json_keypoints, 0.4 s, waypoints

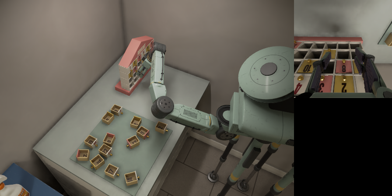R 765 -306 175, 43 -11 -90, 24 97 0, 64. Base. Camera 431 787 1255, 18 -62 -76, -97 -26 -1
{"arm": {"points": [713.8, -293.3, 282.7, 755.1, -346.8, 174.9, 775.3, -265.2, 175.0]}, "base": [0.0, 0.0, 0.000]}

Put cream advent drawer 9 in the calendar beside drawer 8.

{"arm": {"points": [733.7, -145.7, 229.2, 788.7, -200.0, 128.3, 806.1, -117.8, 128.5]}, "base": [-0.1, 0.0, 0.000]}
